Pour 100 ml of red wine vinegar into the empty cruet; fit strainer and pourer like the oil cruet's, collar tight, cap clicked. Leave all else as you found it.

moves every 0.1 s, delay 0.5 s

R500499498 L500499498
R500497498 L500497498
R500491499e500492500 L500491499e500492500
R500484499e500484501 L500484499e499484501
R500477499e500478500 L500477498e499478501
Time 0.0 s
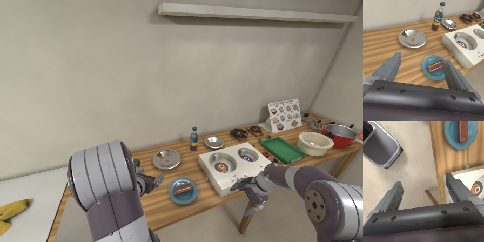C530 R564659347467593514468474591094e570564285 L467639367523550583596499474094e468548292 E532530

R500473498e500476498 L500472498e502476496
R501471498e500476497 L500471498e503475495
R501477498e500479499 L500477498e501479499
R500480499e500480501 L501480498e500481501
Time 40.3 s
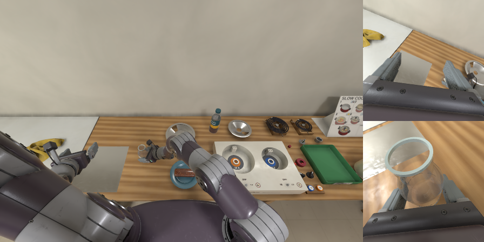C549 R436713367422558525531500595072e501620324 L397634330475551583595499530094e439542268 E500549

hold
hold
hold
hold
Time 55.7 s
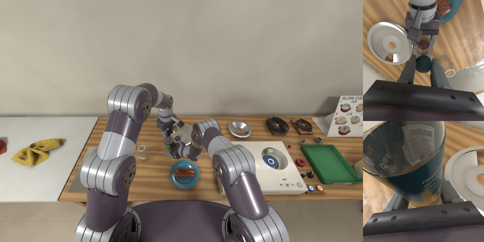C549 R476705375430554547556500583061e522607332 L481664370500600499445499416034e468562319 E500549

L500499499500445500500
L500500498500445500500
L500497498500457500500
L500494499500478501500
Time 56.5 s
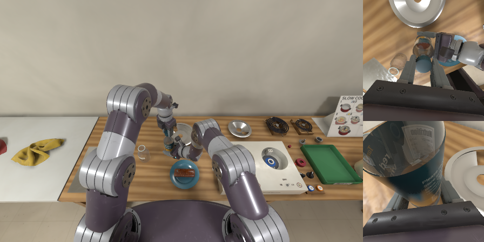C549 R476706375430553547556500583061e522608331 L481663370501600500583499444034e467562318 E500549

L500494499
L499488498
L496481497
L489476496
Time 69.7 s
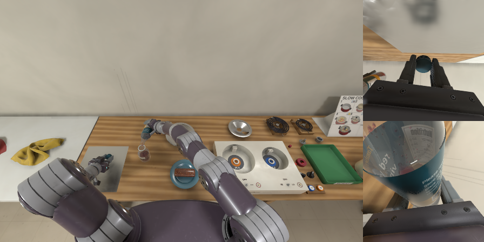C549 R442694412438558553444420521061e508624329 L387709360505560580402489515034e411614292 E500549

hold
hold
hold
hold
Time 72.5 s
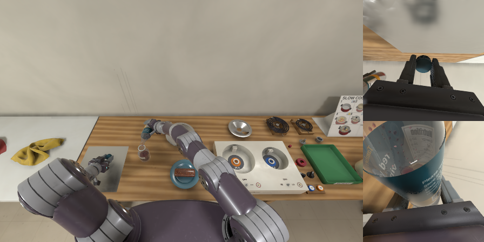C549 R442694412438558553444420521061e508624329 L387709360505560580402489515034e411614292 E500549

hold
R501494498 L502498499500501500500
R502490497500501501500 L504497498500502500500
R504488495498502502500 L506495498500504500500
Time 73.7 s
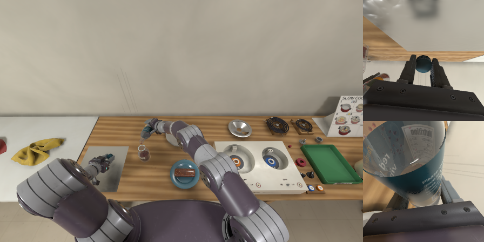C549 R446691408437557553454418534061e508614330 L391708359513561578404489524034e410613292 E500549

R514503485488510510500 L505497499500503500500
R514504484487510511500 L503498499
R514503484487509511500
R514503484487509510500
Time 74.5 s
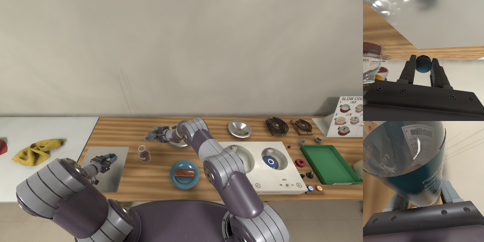C549 R457695396434556551495429571061e513606331 L395706358522561576407489536034e410612292 E500549

R514503485487509510500
R514503485487509510500
R514503485487510510500
R514503485488510510500
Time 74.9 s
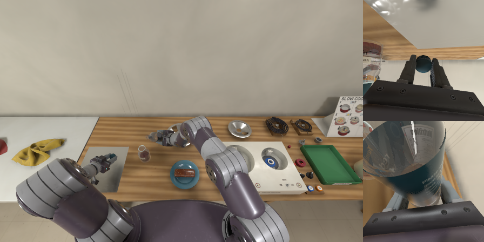C549 R463697390433555550515444581061e515604331 L395706358522561576407489536034e410612292 E500549

R514503485488509510500
R514503485487509510500
R513503485487509510500
R512506486489509509500
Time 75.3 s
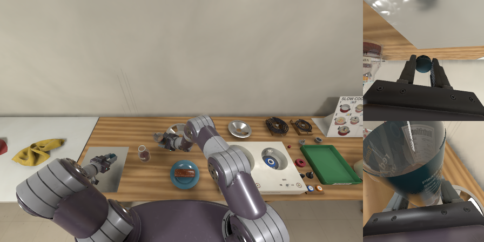C549 R468699384432555549534464587061e517603332 L395706358522561576407489536034e410612292 E500549

R510509489491507507500
R507514493494504505500
R504517496497502503500
R503515498499501501500
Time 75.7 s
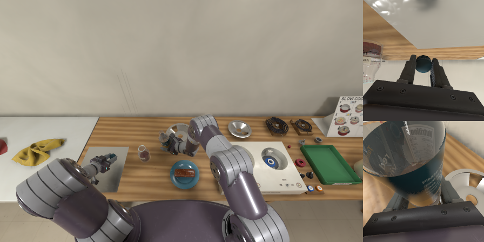C549 R474700378431554548549487586061e520603333 L395706358522561576407489535034e410612292 E500549

R502510499
R501505498
hold
hold
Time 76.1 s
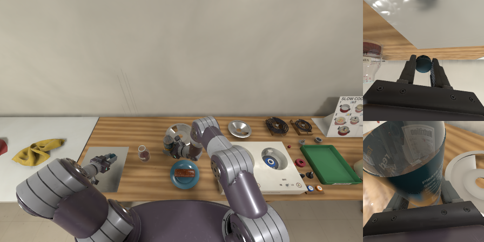C549 R476706375430553548556500583061e522608334 L395706358522561576407489535034e410612292 E500549

hold
hold
hold
R501499501
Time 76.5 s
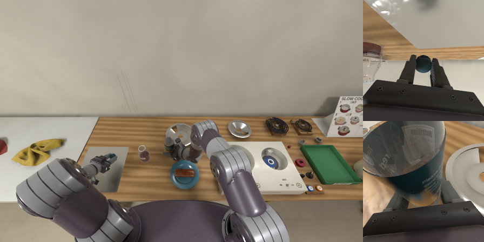C549 R476709375430553548556500583061e522611334 L395706358522561576407489535034e410612292 E500549

hold
hold
hold
hold
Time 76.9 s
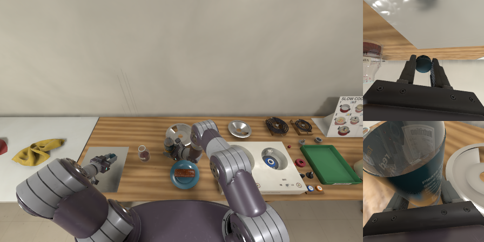C549 R476709375430553548556500583061e522611334 L395706358522561576407489535034e410612292 E500549

R501499499
R501501499
R502503499
R502504499
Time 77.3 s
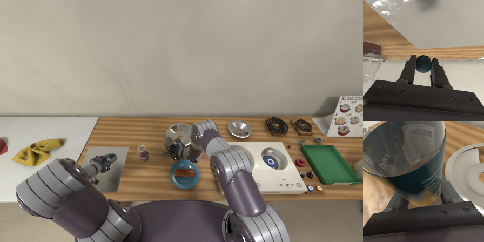C549 R477709375430553548556500583061e522611334 L395706358522561576407489535034e410612292 E500549

R502504499
R501504499
R501505499
R501505499
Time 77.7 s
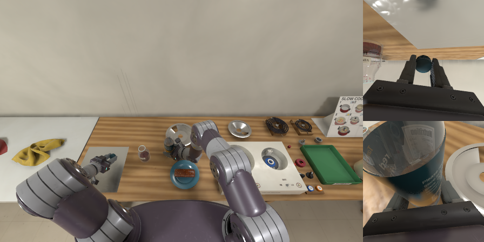C549 R477710375430553548556500583061e522612334 L395706358522561576407489535034e410612292 E500549

R501499499
hold
hold
hold
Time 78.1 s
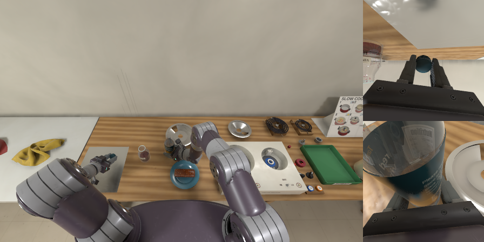C549 R477713375430553548556500583061e522615334 L395706358522561576407489535034e410612292 E500549

hold
hold
R501499499500500500533
hold
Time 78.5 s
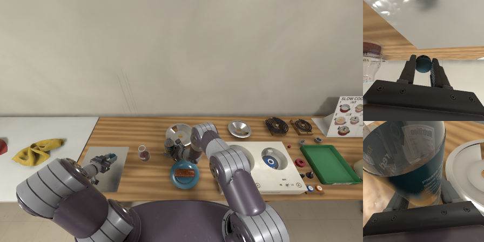C549 R477713375430553548556500583061e522614334 L395706359522561576407489535034e410612292 E500549

hold
hold
hold
hold
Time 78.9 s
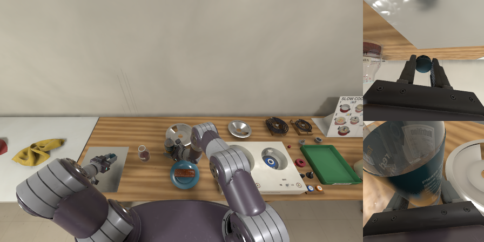C549 R477713375430553548556500583073e522614334 L395706358522561576407489535034e410612292 E500549

hold
R503497497
R507495495e505496497
R514491490
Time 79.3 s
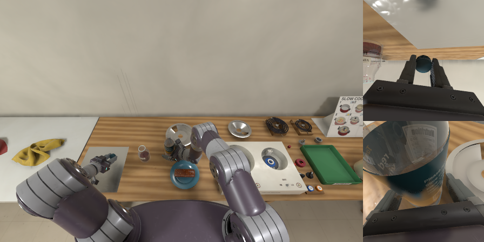C549 R477713375430553548556500583094e522614334 L395706358522561576407489535034e410612292 E500549

R521486485499500499500
R526481480498500497500e519476486
R530477476497500496500
R526478467496500496500e517470478
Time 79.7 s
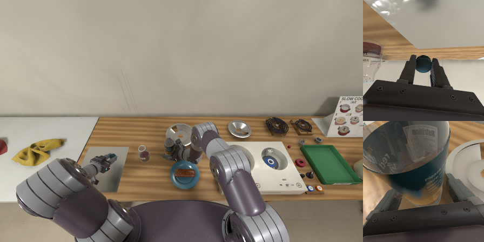C549 R478712374430553548556500583094e523614333 L395707358522561576407489536034e410612292 E500549

R517483461496500496500e509474473
R502487457497499497500e497480469
R487491456498498497500e486486469
R473493464499497498500e476491469
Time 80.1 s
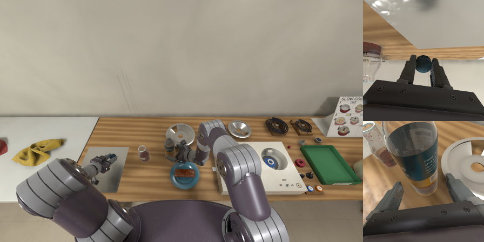C549 R488705367432557547557499582094e530604329 L395707358522561576407489536034e410612292 E500549

R461494478499496499500
R454494494499498499500
R452494507499500499500
R455494515499502499500
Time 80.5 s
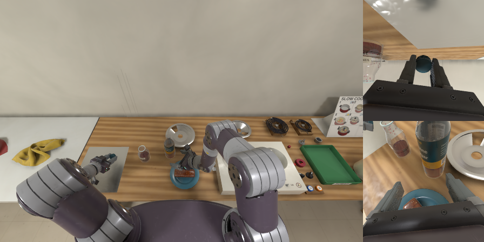C549 R490699351435562544556500583094e530595317 L395706359522561576407489536034e409612292 E500549

R457495520500503500500
R467496518500503500500
R477497513500503500500
R489497507
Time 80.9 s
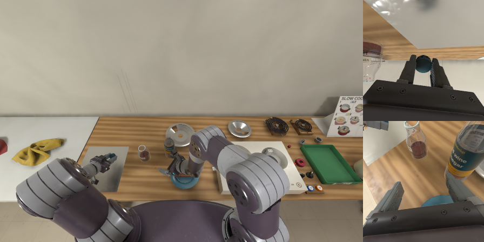C549 R471696347435564542554500584094e517592310 L395706359522561576407489535034e410611292 E500549

R497498502
hold
hold
R497504502
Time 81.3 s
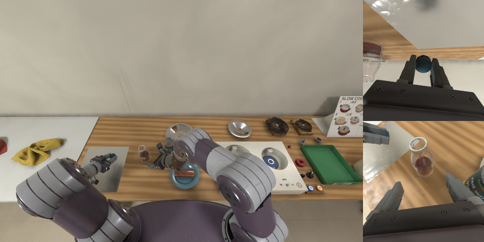C549 R456695354437564544558500582094e509594308 L395706359522561576407489535034e410611292 E500549

R492510506
R484519512
R478525517
R475529519
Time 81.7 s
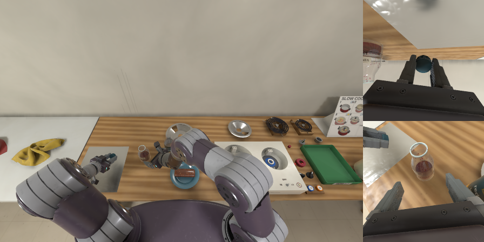C549 R455695355438564544558500581094e508594308 L395706359522561576407489535034e410611292 E500549

R476528518501500500500
R479523514
R483517511
R489510508
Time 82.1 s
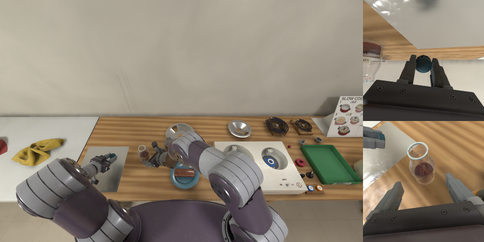C549 R448702360438564544558500581094e505603311 L395706359522561576407489535034e410611292 E500549

R494504505
R498501502
hold
hold
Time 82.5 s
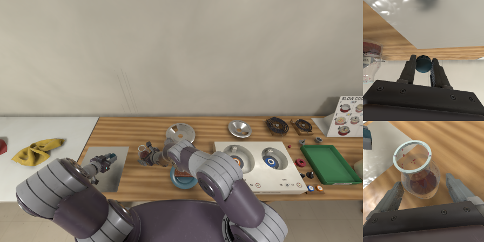C549 R439713366438564544558500582094e501617312 L395706358522561576407489535034e410611292 E500549

hold
R501498499500500500465
hold
R501499499
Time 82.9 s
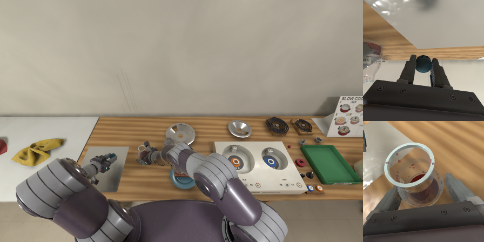C549 R437714368438564545558500581094e500620313 L395706359522561576407489535034e410611292 E500549

hold
hold
hold
hold
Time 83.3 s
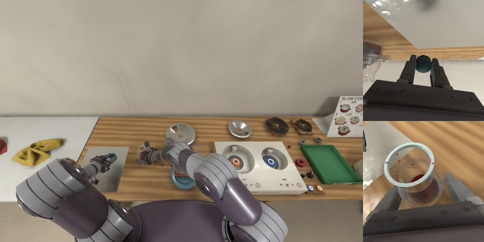C549 R437714368438564545558500581073e500620313 L395706359522561576407489535034e410611292 E500549

hold
R501497499
R501493499
R501484500
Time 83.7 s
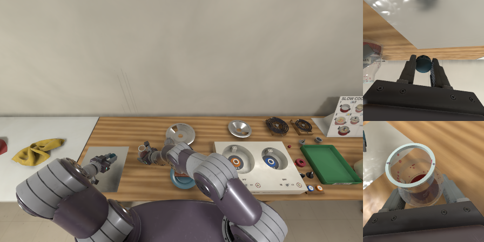C549 R437714368438564545558500581073e500620313 L395706359522561576407489535034e410611292 E500549

R500475500
R499467501501499500500
R497462504502498500500
R494459508503497499500
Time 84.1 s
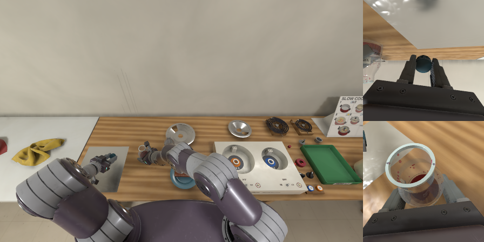C549 R437713368438564545558500581073e500619313 L395706359522561576407489535034e410611292 E500549

R492457512504497499500
R491455513504496499500
R491455513504496498500
R491455513505496498500
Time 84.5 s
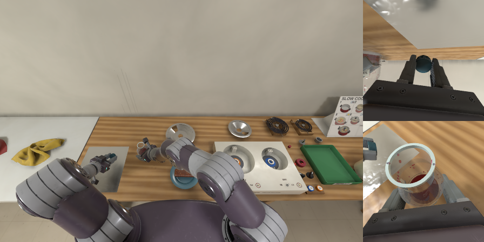C549 R437702369437564544557499582073e501608312 L395706359522561576407489536034e410611292 E500549

R491455513505495499500
R495458514505494499500
R501464514505494498500
R511474515506492498500
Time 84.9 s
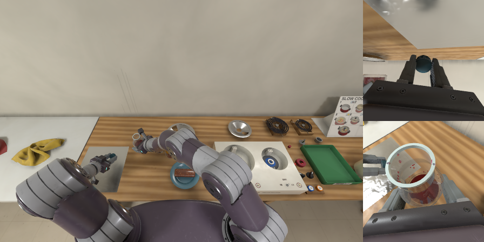C549 R433684374437564544552493585073e501596313 L395706359522561576407489536034e410611292 E500549

R523484516508490498500
R531491517509488497500
R535495517509488497500
R536497516509487497500
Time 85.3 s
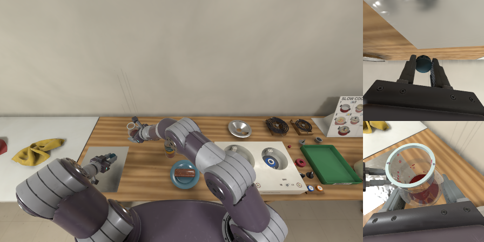C549 R431668380435562544545485588073e502586314 L395706359522561576407489535034e410611292 E500549

R535497516509487497500
R536497517510487497500
R536497518510488497500
R537498517509488497500
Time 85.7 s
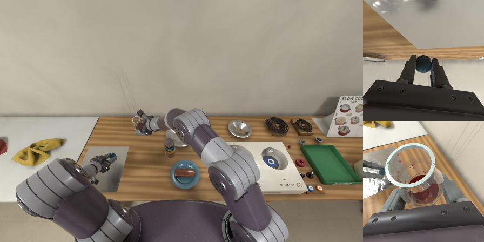C549 R442663388431560540529472591073e510583320 L395706358522561576407489536034e410611292 E500549

R536497517509487497500
R535497516510487497500
R533498514510488497500
R526499510511488496500
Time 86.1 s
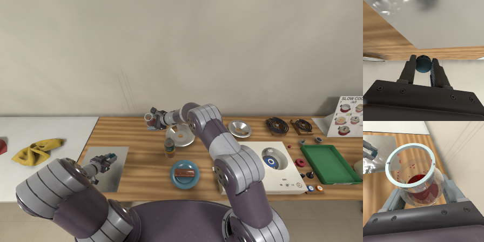C549 R457663395427558535510458590073e520584326 L395706358522561576407489535034e410611292 E500549

R517500503512489496500
R508501497513489496500
R501503492513489495500
R498503490513490495500
